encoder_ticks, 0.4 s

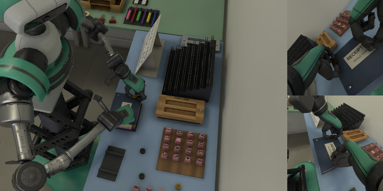R joints 47 62 -69 126 -108 42 -162, 332 -47 79, -30 30 -91, 70 71 1, 0, tips 16 41 124, 23 50 125, 6 47 122, -10 41 61, -22 40 55. L joints 19 38 -47 132 10 -82 46, 378 71 63, 0 0 -100, -97 23 0, 12, tips 18 -26 106, 18 -64 107, 7 -43 71, -9 -40 63, -21 -39 56. Torso joints 272. Base. Camera 562 -761 1184, -11 60 -79, 98 18 0
2578,2749,1260,3484,819,2522,208,0,16,41,124,23,50,125,6,47,122,-10,41,61,-22,40,55,2267,2480,1510,3547,2166,1112,2577,12,18,-26,106,18,-64,107,7,-43,71,-9,-40,63,-21,-39,56,272,0,0,2048

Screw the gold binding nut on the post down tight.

2573,2748,1255,3476,818,2520,203,1,16,45,123,23,49,125,6,49,125,-10,41,62,-21,40,55,2254,2371,1482,3521,1991,940,2751,6,18,-32,105,19,-59,106,7,-43,71,-10,-40,64,-20,-40,58,272,0,0,2048
